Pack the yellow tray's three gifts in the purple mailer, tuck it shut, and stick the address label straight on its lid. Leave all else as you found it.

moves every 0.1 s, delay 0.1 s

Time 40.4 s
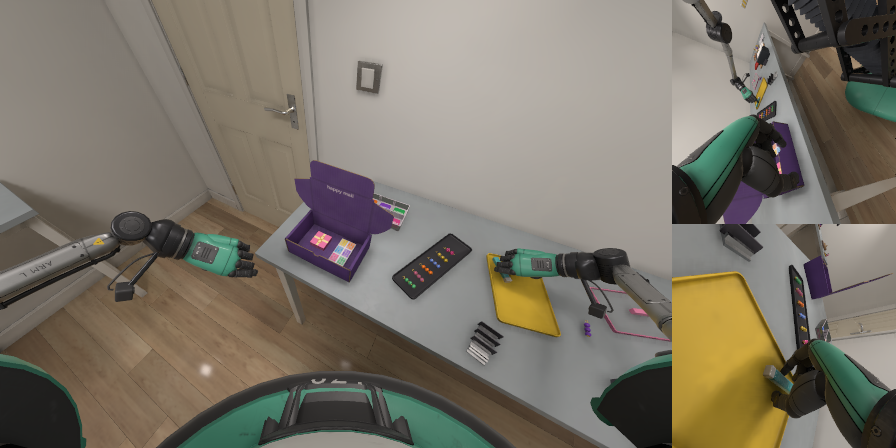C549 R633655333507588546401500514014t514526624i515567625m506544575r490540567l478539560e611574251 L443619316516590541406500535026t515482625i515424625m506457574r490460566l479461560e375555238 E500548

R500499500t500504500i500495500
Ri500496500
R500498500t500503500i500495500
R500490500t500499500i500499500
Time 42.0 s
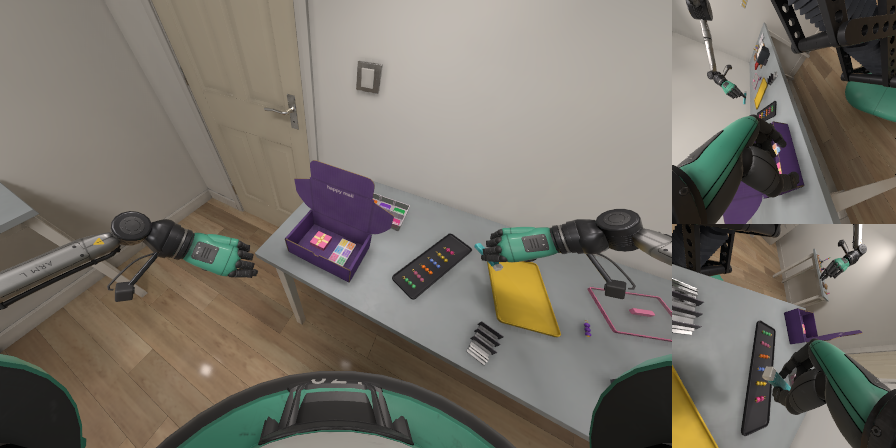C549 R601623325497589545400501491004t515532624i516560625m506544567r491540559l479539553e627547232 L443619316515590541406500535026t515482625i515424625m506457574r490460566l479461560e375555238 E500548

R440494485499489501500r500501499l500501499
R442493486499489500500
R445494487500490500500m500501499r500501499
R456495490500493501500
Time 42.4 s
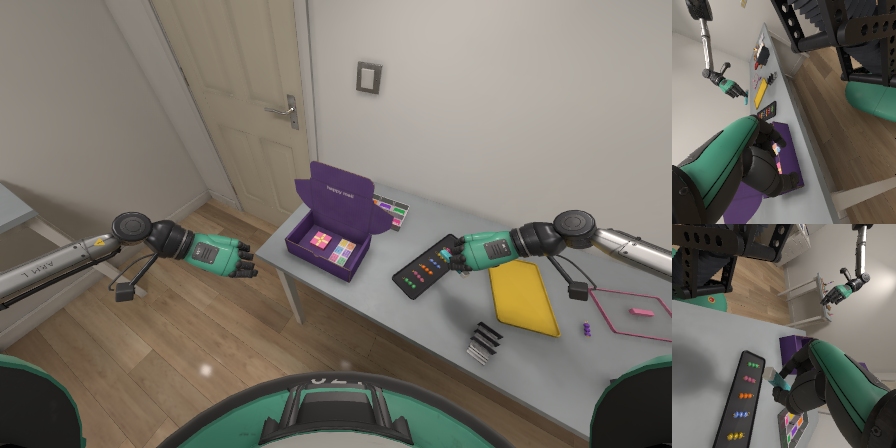C549 R573620319490590543403501475004t515532624i516560625m507544564r490541557l478541551e626549233 L443619316515590541406500535026t515482625i515424625m506457574r490460566l479461560e375555238 E500548

R469496493500495501500
R485498496r500502499
hold
R500500500
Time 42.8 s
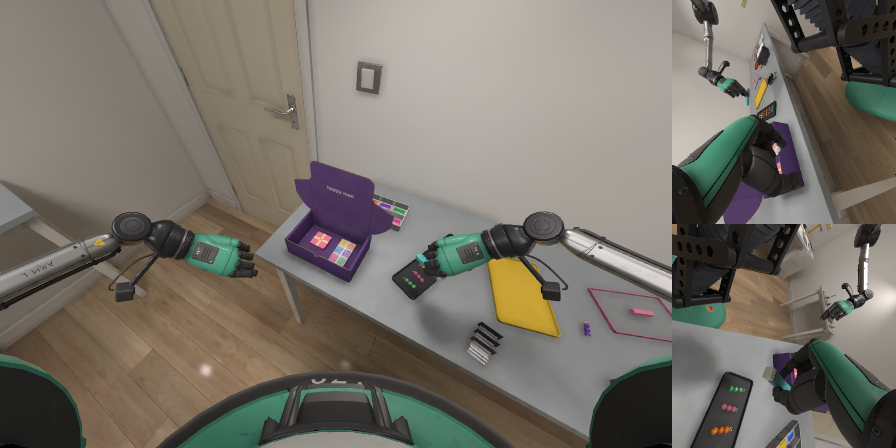C549 R559619315486590542406500467005t515532624i516560625m507545563r490542556l478541551e624555235 L443619316515590541406500535026t515482625i515424625m506457574r490460566l479461560e375555238 E500548

hold
hold
B500502497
B502509488
B504518476
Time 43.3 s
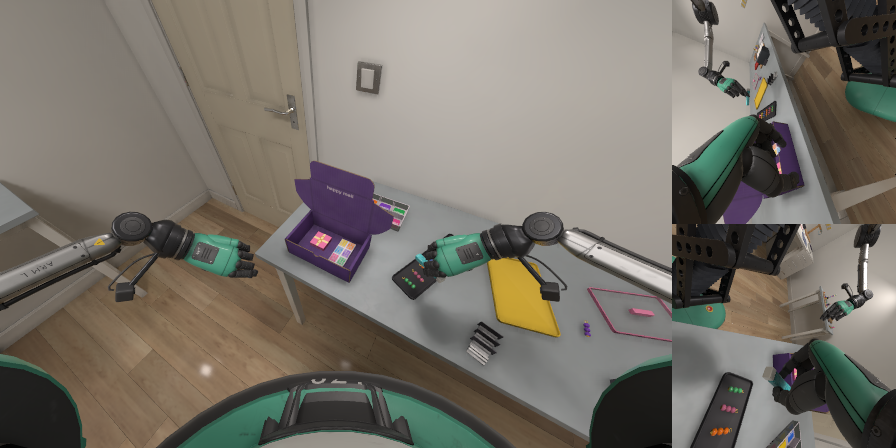C549 R558619315486590542406500467005t515532624i516560625m507545563r490543556l478541551e624556235 L443619316515590541406500535026t515482625i515424625m506457574r490460566l479461560e375555238 E500548

B506528462
B507537450
B509545440
B511550432
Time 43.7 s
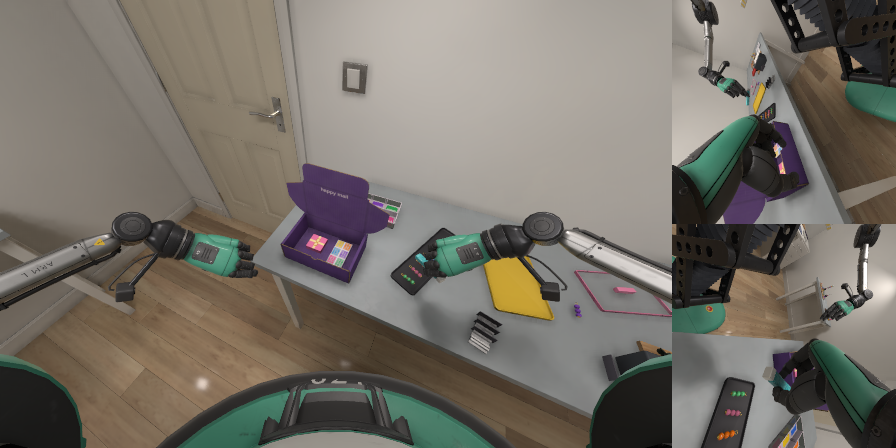C549 R558619315485590542406500467005t515532624i516560625m507545563r490543556l478541551e623556235 L443619316515590541406500535026t515482625i515424625m506457574r490460566l479461560e374555238 E500548

B513554426
B514556422
B514558421
B514557421
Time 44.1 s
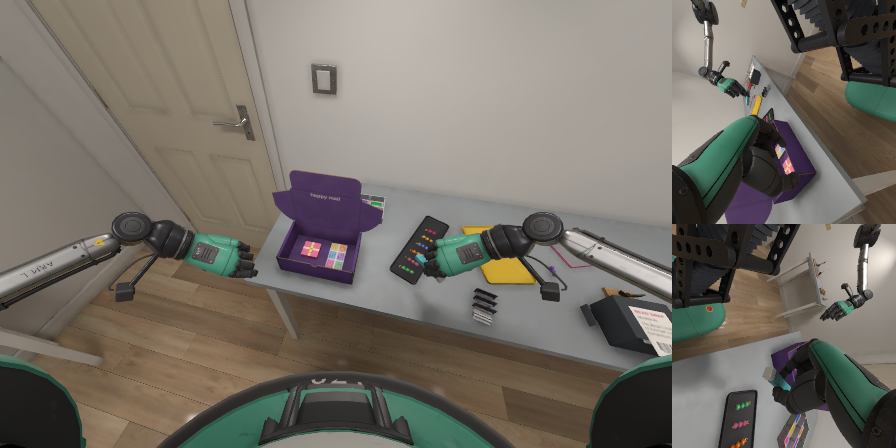C549 R558619315486590542406500467005t515532624i516560625m507545563r490543556l478541551e624556235 L443619317515590541406500535026t515482625i515424625m506457574r490460566l479461560e375555239 E500548

B513555424
B512550430
B510545439
B508538448
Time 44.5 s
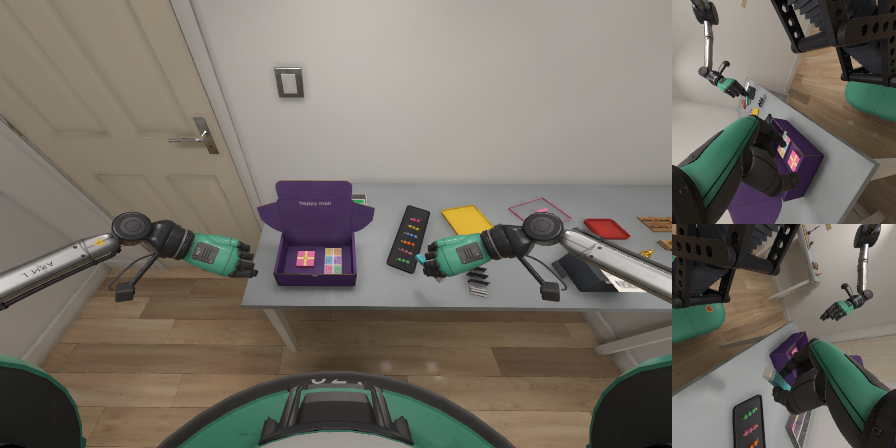C549 R559619315486590542406500467005t515532624i516560625m507545563r490543556l478541551e625556235 L444619317516590541406500535026t515482625i515424625m506457574r490460566l479461560e376555239 E500548

B506530459
B504520472
B502511486
hold
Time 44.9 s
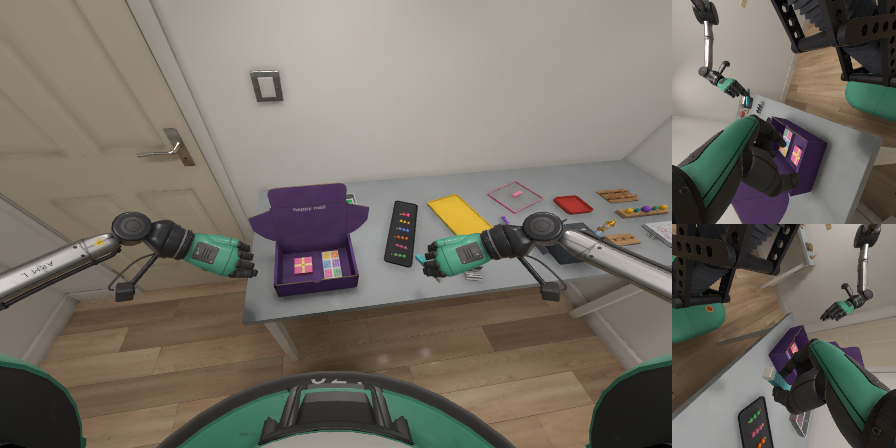C549 R559619315486590542406500467005t515532624i516560625m507545563r490543556l478541551e625556234 L444619316516590541406500535026t515482625i515424625m506457574r490460566l479461560e376555238 E500548

hold
hold
hold
hold
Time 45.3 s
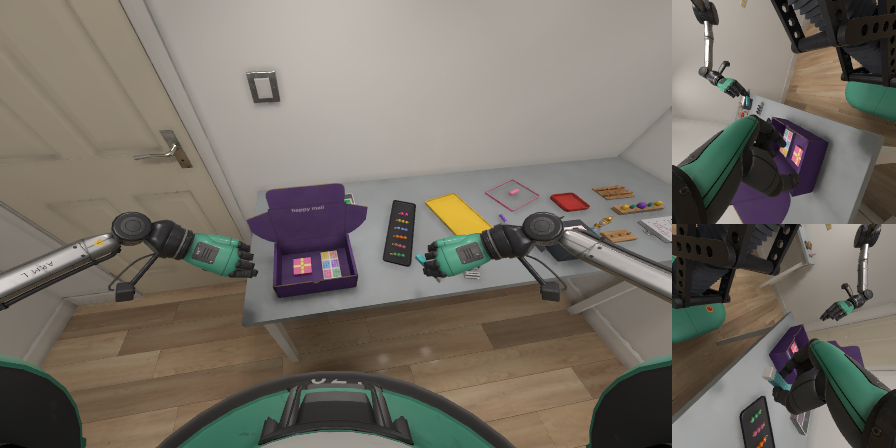C549 R558619315486590542406500467005t515532624i516560625m507545563r490543556l478541551e624556235 L443619316515590541406500535026t515482625i515424625m506457574r490460566l479461560e374555238 E500548

hold
hold
hold
R499500500
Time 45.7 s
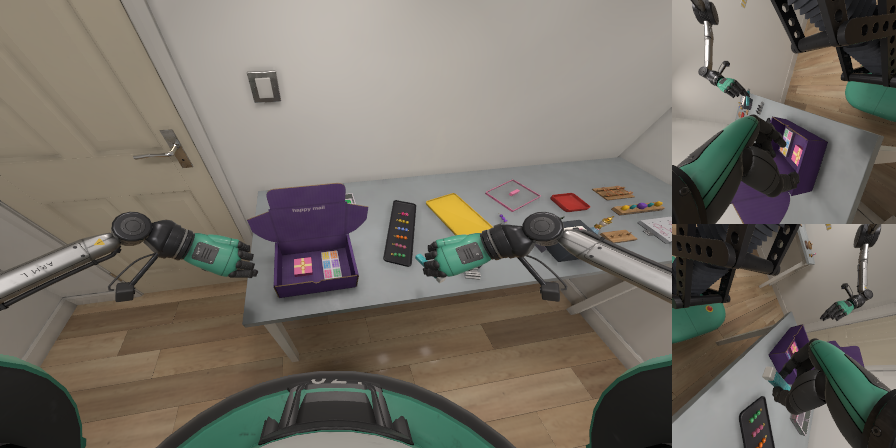C549 R559619315486590542406500467005t515532624i516560625m507545563r490543556l478541551e625556234 L443619316516590541406500535026t515482625i515424625m506457574r490460566l479461560e375555238 E500548

R490502503
R479504508500501500500
R465506513
R454508516499501500500
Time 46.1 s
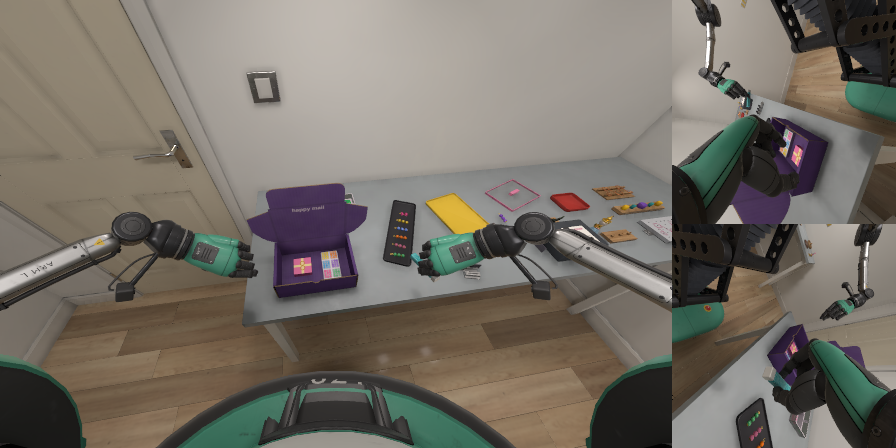C549 R554620317486590542405500468005t515532624i516560625m507545563r490543556l478541551e622560236 L443619316515590541406500535026t515482625i515424625m506457574r490460566l479461560e375555238 E500548

R447509518499502500500
R446509519
R445509519500502499500
R445509519
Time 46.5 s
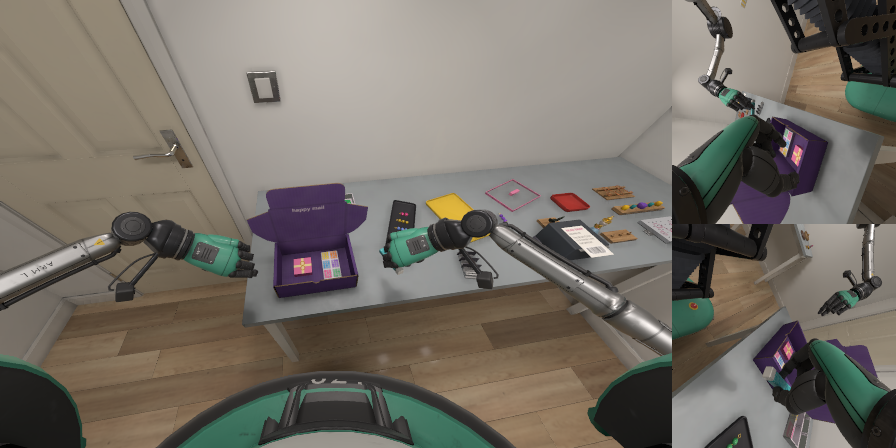C549 R534624324487590540405500469005t515532624i516560625m507545563r490543556l478541551e610577247 L443619316515590541406500535026t515482625i515424625m506457574r490460566l479461560e375555238 E500548

R445509519499502500500
R446510519
R447510518500502500500
R451509517500502500500
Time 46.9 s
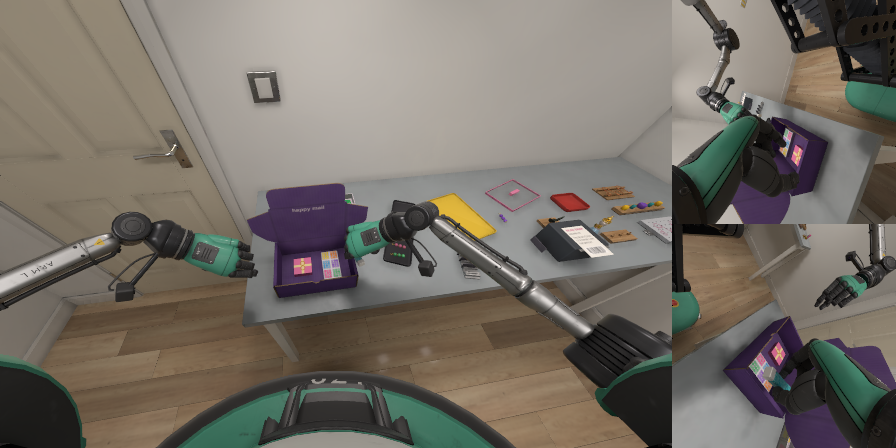C549 R511628333488591539404500471005t515532624i516560625m507545563r490543556l478541551e593586261 L443619316515590541406500535026t515482625i515424625m506457574r490460566l479461560e375555238 E500548

R461507513
R473505509t502511497l500501500
R487503504
hold
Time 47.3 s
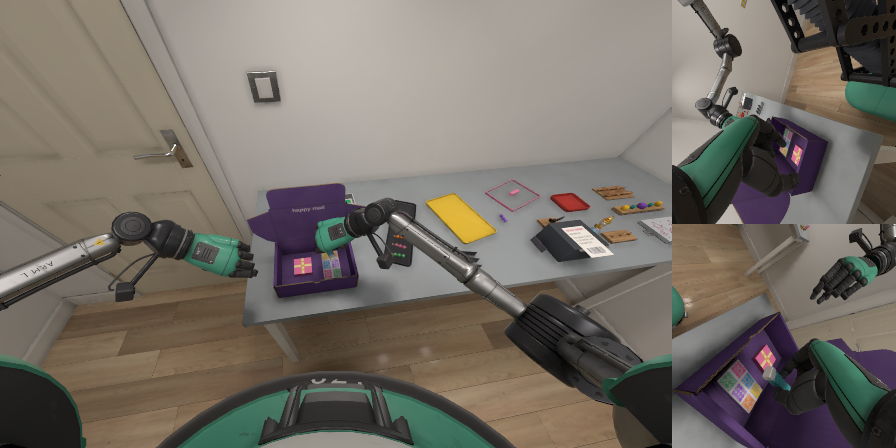C549 R494631338489591539404500473005t516532624i516560625m507545563r490543556l478542551e580589269 L443619316515590541406500535026t515482625i515424625m506457574r490460566l479461560e375555238 E500548

hold
hold
hold
hold
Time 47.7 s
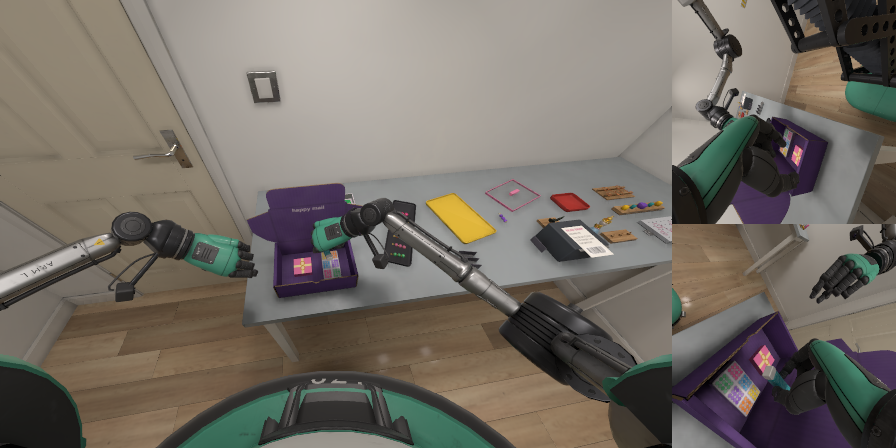C549 R493631339489591539404500473005t516532624i516560625m507545563r490543556l478542551e578589269 L443619316515590541406500535026t515482625i515424625m506457574r490460566l479461560e375555238 E500548

R507507499
R513516498
R512528497499500500500
R506535498
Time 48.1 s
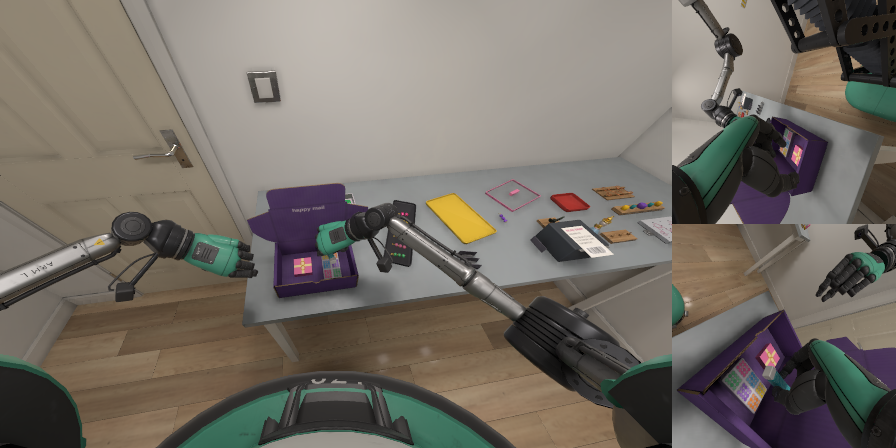C549 R497636338489591539404500473005t516532624i516560625m507545563r490543556l478542551e580590268 L443619316516590541406500535026t515482625i515424625m506457574r490460566l479461560e375555238 E500548

R502534499
R500526500
R499518500
R500514499
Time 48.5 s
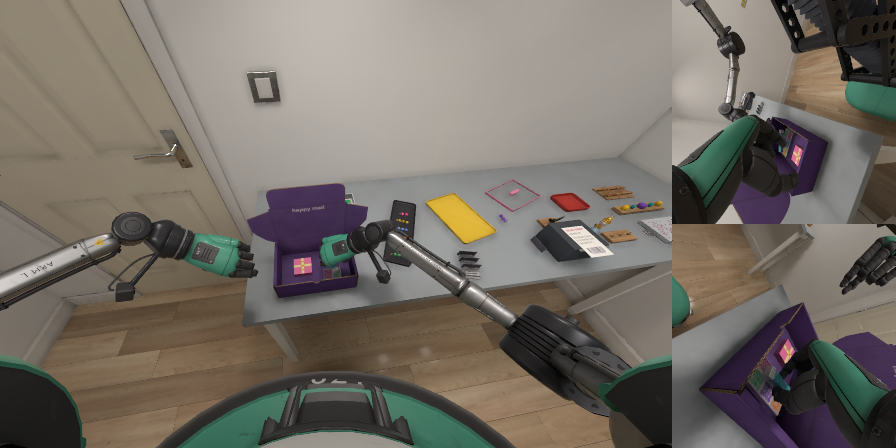C549 R497648338489592539404500473005t516532624i516560625m507545563r490543556l478542551e578592265 L443619316516590541406500535026t515482625i515424625m506457574r490460566l479461560e375555238 E500548

R501508499
hold
R500500500
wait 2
R500499500t500506499i501495499 L497494509502505499500
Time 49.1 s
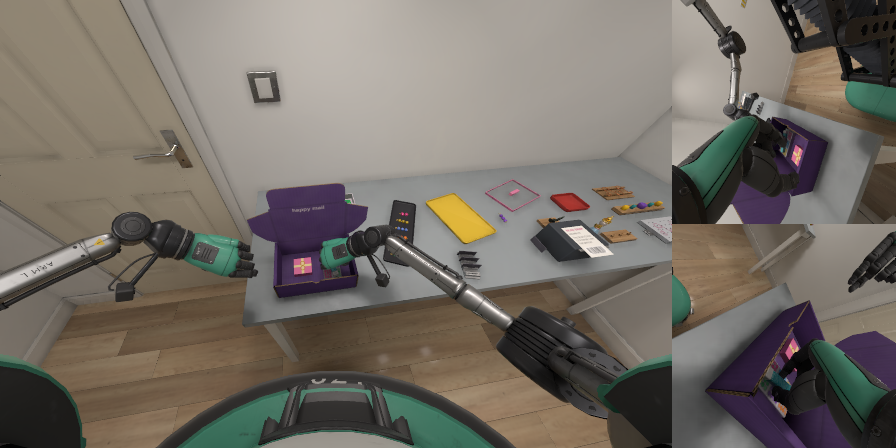C549 R497651338489592539404500473005t516532624i516560625m507545563r490543556l478542551e577593265 L443619316515590541406500535026t515482625i515424625m506457574r490460566l479461560e375555238 E500548

R500498501t500501500i500500501 L495489518504510497500
R500497501t500499500i500501500 L493485525506513496500
R500495501t500498500i500501499 L492484527506514496500
R500487500t500497500i500501499 L491483529507515496500
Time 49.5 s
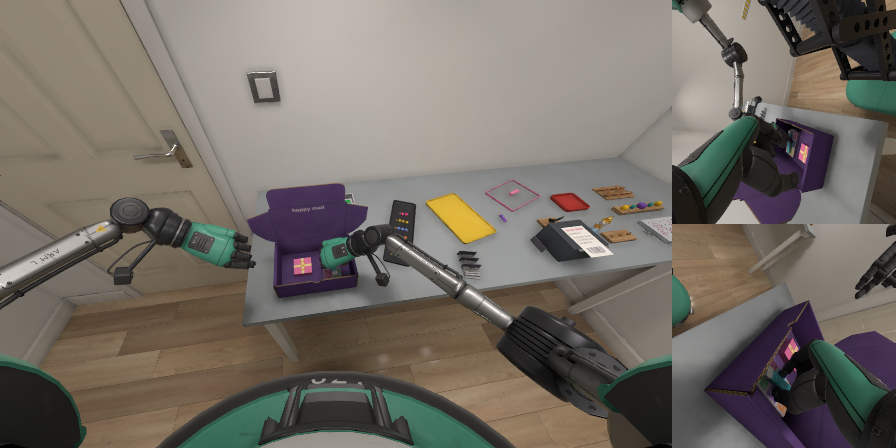C549 R497651338489592539404500473007t516532624i516562626m507545563r490543556l478542551e577592265 L442615323524587543411501546026t515482625i515424625m506457574r490460566l479461560e377560242 E500548

R500475500t500497500i500502500 L492483529507515496500
R501459500t500492500i500509500m500498503r500498504l501498502 L492482529507515496500
R502447501500498501500t499490500i499512500m500499503r500499503l500499503 L492482528506515497500
R508442505502492502500i499510500m500498508r500498507l501498505 L493484525505513497500
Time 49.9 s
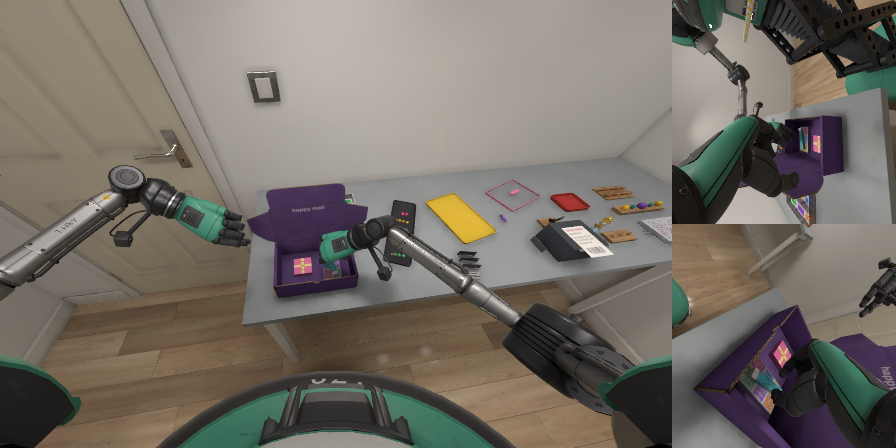C549 R497644338489591539404500473011t516528624i516563625m507545563r490543556l478542551e580591266 L439609333537582544421502562026t515482625i515424625m506457574r490460566l479461560e383567252 E500548

R515442509504485503500t499495500m500499507r500499504l500499503 L494487521505511497500
R523443513505478505500m500500506r500500504 L497493513
R528446516506473506500m500501504r500500502l500500502 L499497505501502500500
R532451518507471506500i500501500r500500502
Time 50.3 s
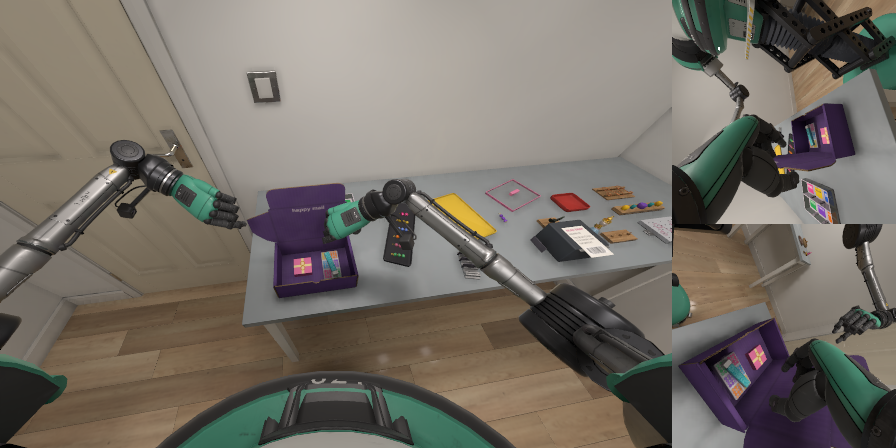C549 R503617341478589540411498455025t515519624i515574625m507543572r490541562l478540556e586584271 L437602343549576542434501575026t515482625i515424625m506457574r490460566l479461560e389568262 E500548

R535459520507470507500r500500502
R540477525507470507500r500500502l500500502
R543495527506472506500r500499501
R537506523505478505500r500499501
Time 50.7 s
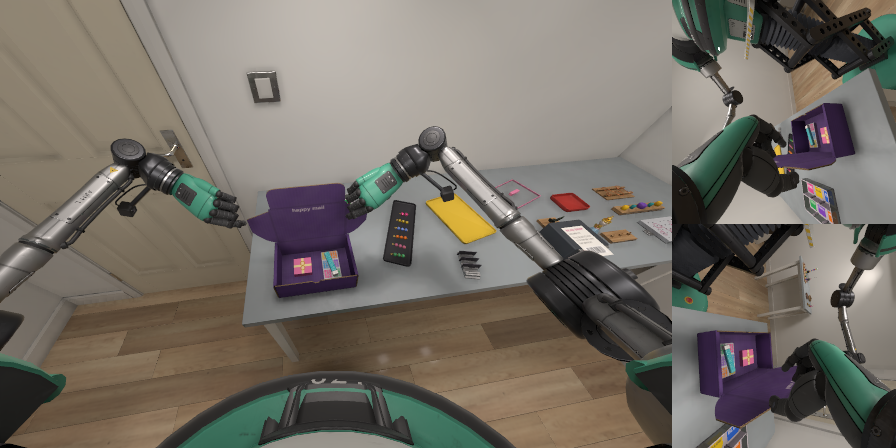C549 R516600349454581535437498423026t515518624i515575625m507544574r490541565l478540558e586574280 L437602343549577542434500575026t515482625i515424625m506457574r490460566l479461560e389568263 E500548

R527508517504484504500l501499501
R514505509502491502500
hold
hold
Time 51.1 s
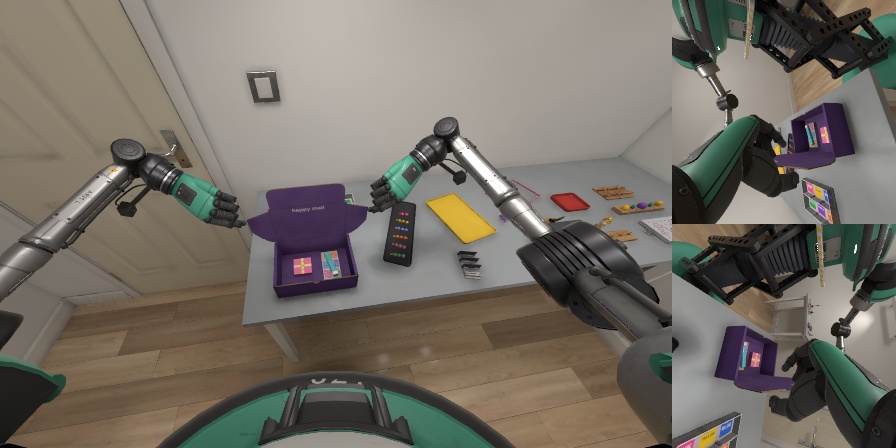C549 R528602356441576527457499410026t515518624i515575625m507544574r490540566l479539560e582568287 L437602343548577542434500575026t515482625i515424625m506457574r490460566l479461560e389568263 E500548

hold
hold
R497506503t500502500i500498500 L500503505t500496500i500502500
R493510506t500505500i500496500 L501507510t500494500i500505500
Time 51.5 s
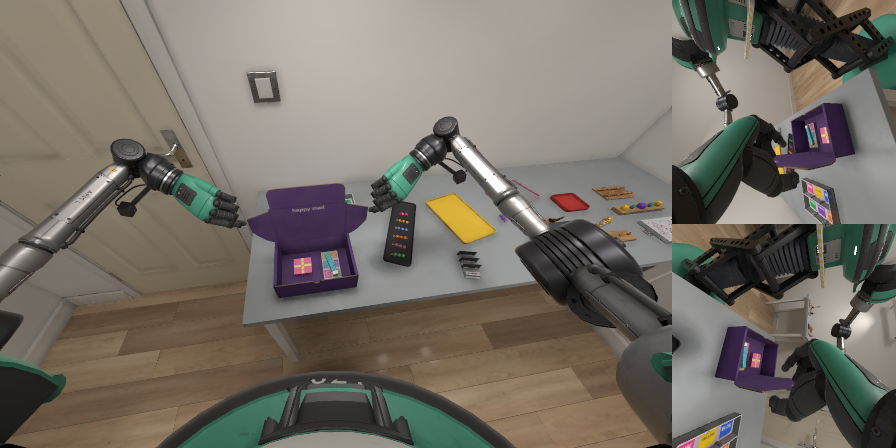C549 R528602356442577527458500409026t515518624i515575625m507544574r490540566l479539560e582568287 L437602343549577542434500575026t515482625i515424625m506457574r490460566l479461560e389568263 E500548

R489514507 L504513512t500494500
R487517507t500504500i500496500 L508516511t500495500i500505500
R486518506t500504500i500496500 L511518510501500500500t500495500i500505500
R486517506i500496500 L512517510t500496500i500505500
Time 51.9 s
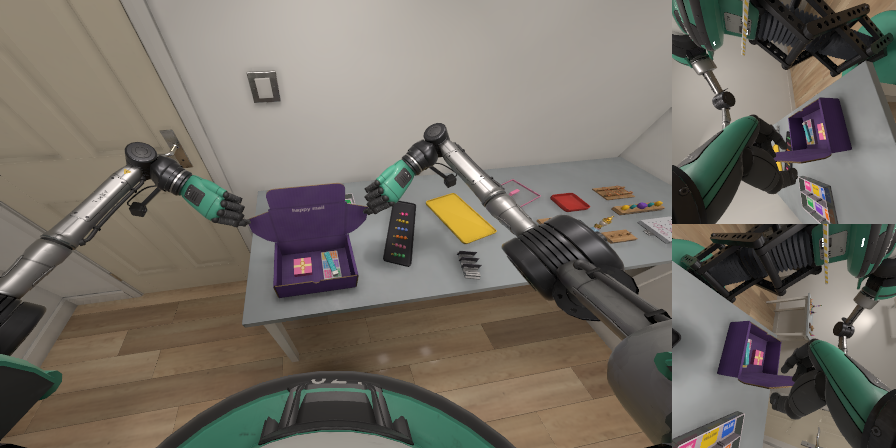C549 R524608358442577527457499410019t515523624i515571625m507544574r490540566l479539560e577568289 L439607347549577542434501575018t515476625i515429625m506457574r490460566l479461560e393570267 E500548

R489514505t500504500i500496500 L510514508t500495500i500505500
R491511503t500504500i500496500 L507510506t500495500i500505500
R495507502t500504500i500496500 L505507504t500495500i500505500
R497504501t500504500i500496500 L503504502t500495500i500505500
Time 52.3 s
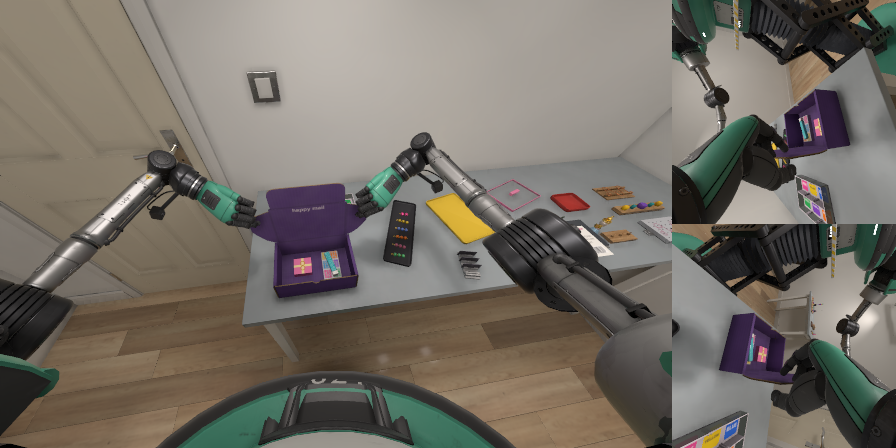C549 R519614361442577527457499409013t515527624i515567625m507544574r490540566l479539560e570567292 L443613351549576542435500576009t515470625i516435625m506457574r490460566l479461560e397572270 E500548

Rt500504500i500496500 Lt500495500i500505500
R499500500t500504500i500496500 Lt500495500i500505500
Rt500504500i500496500 Lt500495500i500501500
Rt500504500i501496500 Lt500495500
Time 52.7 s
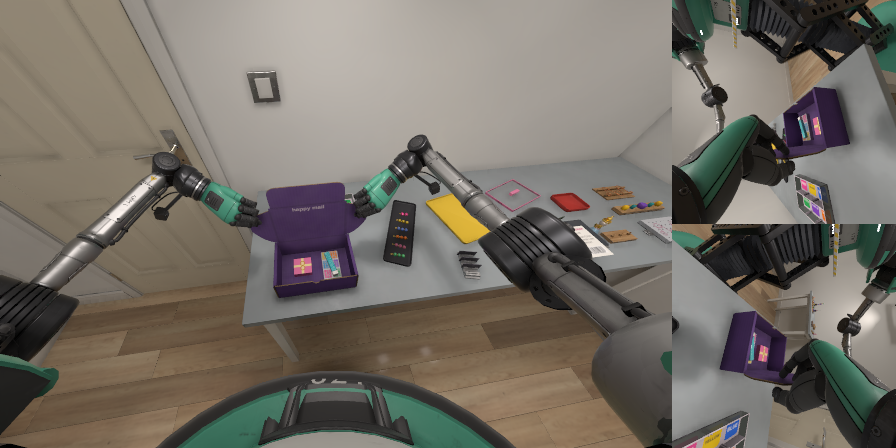C549 R518615361442577527457500410006t515532624i515562625m507544574r490540566l479539560e569567292 L444615351549576542434500575001t515464625i516440626m506457574r490460566l479461560e398573271 E500548

Rt500504500i501496500 Lt500495500
Rt500504500i501496500 L500500500500499500500t500497499i501505499
R501500497500505500500t500504500i499500500 L501500497500494500500t501492496i502512496m500500497r500500498l500499498
R500500494501512500500t500501500i500499500 L502500494500489500500t501486494i503518494r500500497l501500497
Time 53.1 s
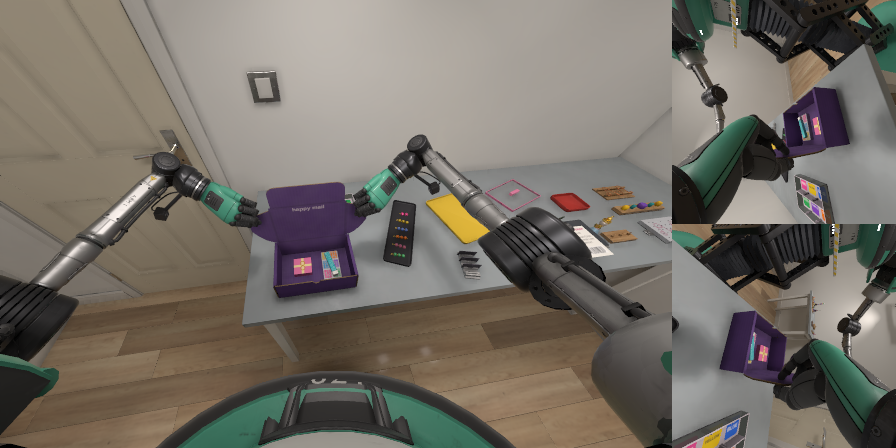C549 R518615361442577527457500410000t515536624i516558626m507544574r490540566l479539560e569567292 L444615351549576542434500575000t515460625i516440626m506457575r490460566l479461560e398573270 E500548

R500500489501517500500t500505498i501493498m500500499r500500499l500500499 L504499490500483500500t502485493i503517493m500500497l501500497
R499500485501520500500t501511496i502486495m500500497r500500497l500500497 L506499486501480500500t502485494m500500497r500500497l501500497
R497500484502521500500t502516494i503482493l501500497 L508500485501479500500i502515494m500500497r500500497
R495500484502521501500i503484493m500500497r500500497e529517468 L509500486501479500500m500500497r500500497l500500498e484499467
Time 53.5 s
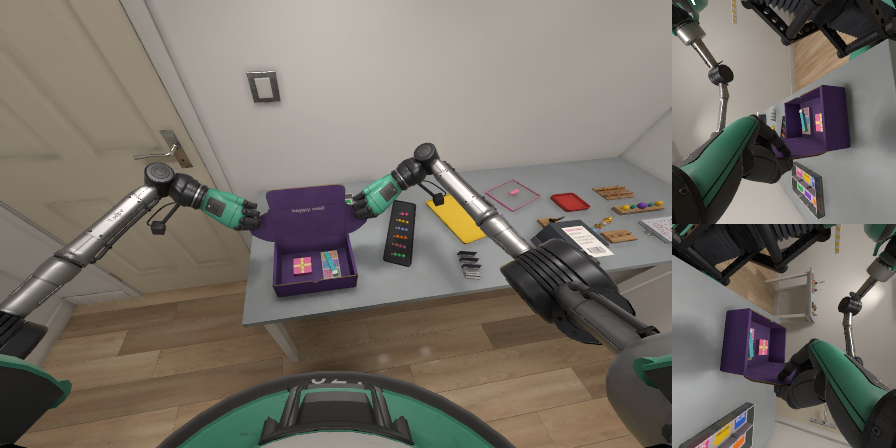C549 R518616358450577540439501421000t515539624i516556625m507544573r490540565l479539559e580576282 L444615348538576552419499559000t515459623i517444625m506456571r490460563l479461557e391574260 E500548

R493499486502521501500m500500497r500500497l501501497 L511500488501479500500m500500497r500500497l500500498
R492500486501521501500t502515494i502487494m500500497 L512500489502479500500
R490500487501521501500t502516494i502488495m500500497r500500497l500500498 L513500490502478499500t503484494i502513495m500500497r500499497l500499498
R488501487502521502500m500500497r500500497l500500498 L514501490502478499500
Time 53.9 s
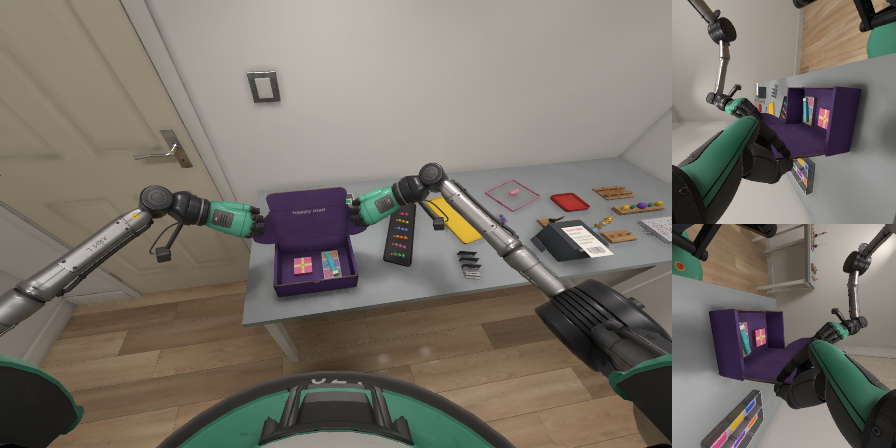C549 R517616353464576554418502443000t515539624i517553624m507544569r491540561l479540555e590582269 L447615344520576562405498533000t515460624i516445624m506456567r491460559l479461554e385572248 E500548

R488502486504521502500 L515503489504479499500i502512495m500500497l500499498
R488504484506520502500i501489496m500500497r499501498l500501498 L516505488506481499500r499499499
R488506484507519503500 L516506488507481498500e507517479
R487507485507519504500 L516507490508481498500t501485494m500499498r499499499l500499499e520534473
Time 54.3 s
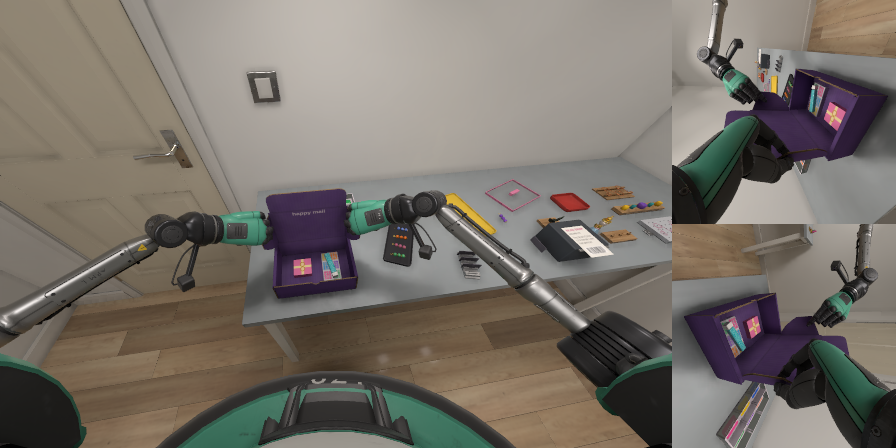C549 R513617347481572566405502470000t516540624i517553624m507544566r491540558l479540553e595586259 L452616339501572570400498503000t516459624i516446625m506456564r490459557l479460552e381569241 E500548

R487507487507519505500m500501498r500501498l500501499 L515507493508480497500e533546467
R488507489508517505500 L512507495508481497500e543548464
R493510489509511504500 L507509493509487498500r500499499e540537462
R498513487510504503500i502488495r500502499l500501499 L503511490510495501500e531522463
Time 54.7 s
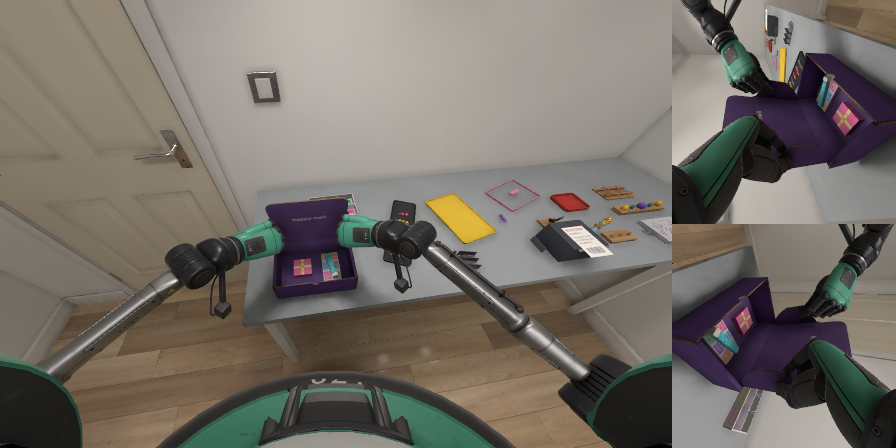C549 R509618343493565576400498493000t516540623i517553625m507544564r490541557l479541552e591594247 L458618336487565575402503480000t517458623i516445625m506455563r490458556l478459551e393585228 E500548

R501515487510501502500 L501513489511499502500e525513465
R502516488510499501500 L500515490511500502500e522509469
R502517489510497500500 L499516491511501503500e514504475
R503518490510496499500 L498516491510504504500e506499483
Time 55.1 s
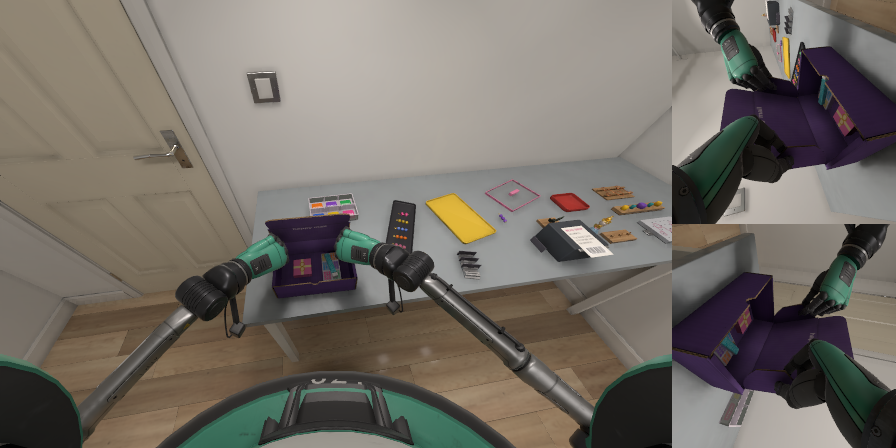C549 R509622338495552585400493498000t516541623i516553625m507545563r490543556l478542551e591596236 L459622331482552584403507475000t517457623i516445625m506455562r490457556l478459551e403591214 E500548

R504518492510495498500 L498516492509505505500t499487495i502514495
R504518493510494497500 L498516493509505506500
R504515496508494495500 L497513496507505506500
R504512499506494494500 L497509497504506506500
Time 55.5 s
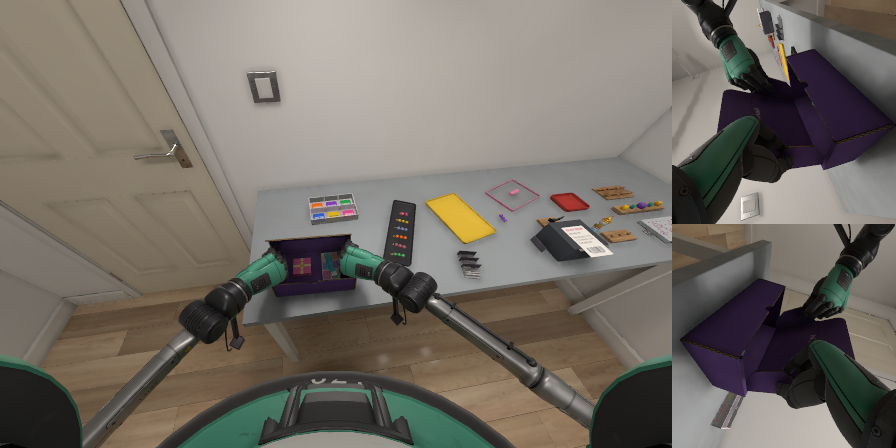C549 R510627334489538592401495491000t516541623i516553625m507545563r490543556l478542550e596593234 L459627328485538591402504482000t517458623i516445625m506455562r490457556l478459551e403590209 E500548

R503507501503496495500 L498504500501504504500
R502505502 L499502501500502502500
hold
hold
